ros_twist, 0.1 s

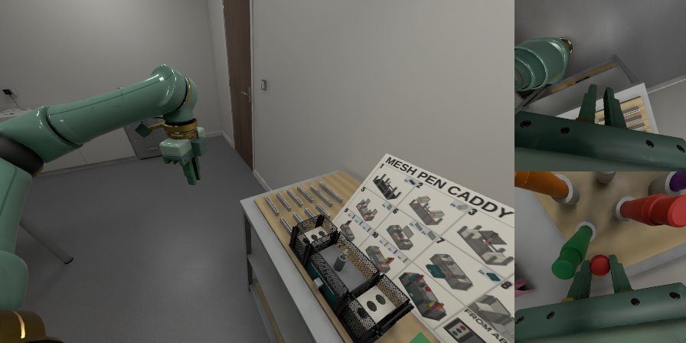R 449 -650 72, 0 0 -100, 84 55 0, 28. L 432 332 254, 0 0 -100, 98 18 0, 13. Base. Camera 160 35 521, 76 33 -56, 39 -92 0

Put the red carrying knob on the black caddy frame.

right_twist: {linear: {x: -0.009, y: 0.011, z: 0.238}, angular: {x: -0.03, y: 0.02, z: 0.00}}
right_gripper: {position: 0.001}
left_twist: {linear: {x: 0.000, y: 0.000, z: 0.000}, angular: {x: 0.00, y: 0.00, z: 0.00}}
left_gripper: {position: 0.013}
cmd_vel: {linear: {x: 0.000, y: 0.000}, angular: {z: 0.00}}
